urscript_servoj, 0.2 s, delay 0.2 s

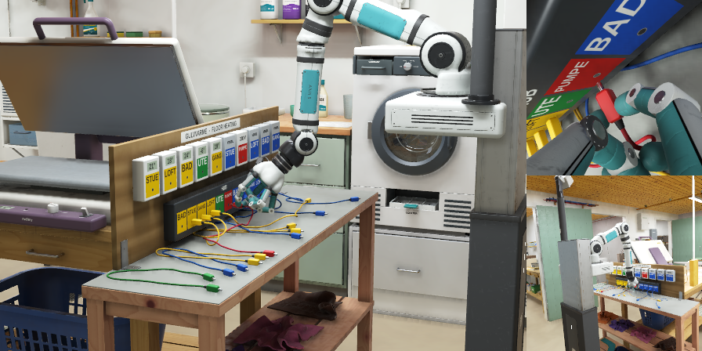R joints 1 59 117 148 42 38, 609 79 55, 63 34 -70, -78 23 -58, 39, tips 0 28 100, 12 -2 143, 16 22 108, -16 22 108, -12 -2 143. Torso joints 831. Base. Camera -345 2207 562, 38 -91 -18, -92 -38 0
servoj([0.0172, 1.0233, 2.0428, 2.5869, 0.7282, 0.6682])
rq_move(192)
set_thumb([0.000, 0.028, 0.100])
set_index([0.012, -0.002, 0.143])
set_middle([0.016, 0.022, 0.108])
set_ring([-0.016, 0.022, 0.108])
set_little([-0.012, -0.002, 0.143])
set_torso([0.831])
set_base([0.000, 0.000, 0.0000])

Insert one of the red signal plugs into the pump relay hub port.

servoj([0.0178, 1.0360, 2.0147, 2.5909, 0.7311, 0.6634])
rq_move(193)
set_index([-0.004, 0.000, 0.133])
set_little([0.004, -0.001, 0.133])
set_base([0.000, 0.000, -0.0001])
